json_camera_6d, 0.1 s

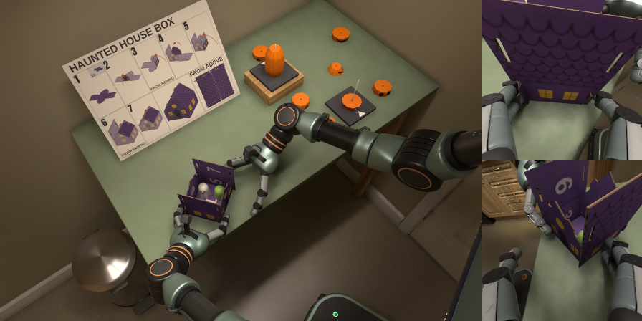R -9 83 979, -57 79 23, -62 -60 50, 126, tips 0 -72 146, 12 73 146, -12 71 146. L -88 138 968, 29 -46 84, 96 19 -22, 93, tips 0 51 147, 12 -59 147, -12 -59 147. Base. Camera 931, -4 -50 -86
{"right": {"position": [-0.009, 0.083, 0.979], "rotation": [-0.532, -0.144, -0.835, -0.622, -0.602, 0.500], "gripper": 0.126, "thumb": [0.000, -0.072, 0.146], "index": [0.012, 0.073, 0.146], "middle": [-0.012, 0.071, 0.146]}, "left": {"position": [-0.088, 0.138, 0.968], "rotation": [0.055, -0.868, -0.494, 0.956, 0.188, -0.223], "gripper": 0.093, "thumb": [0.000, 0.051, 0.147], "index": [0.012, -0.059, 0.147], "middle": [-0.012, -0.059, 0.147]}, "base": [0.000, 0.000, 0.000]}

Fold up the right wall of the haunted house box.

{"right": {"position": [-0.010, 0.089, 0.977], "rotation": [-0.532, -0.143, -0.834, -0.624, -0.600, 0.501], "gripper": 0.126, "thumb": [0.000, -0.073, 0.145], "index": [0.012, 0.071, 0.147], "middle": [-0.012, 0.071, 0.146]}, "left": {"position": [-0.087, 0.139, 0.968], "rotation": [0.053, -0.869, -0.492, 0.955, 0.187, -0.229], "gripper": 0.078, "thumb": [0.000, 0.035, 0.146], "index": [0.012, -0.051, 0.148], "middle": [-0.012, -0.037, 0.148]}, "base": [0.000, 0.000, 0.000]}
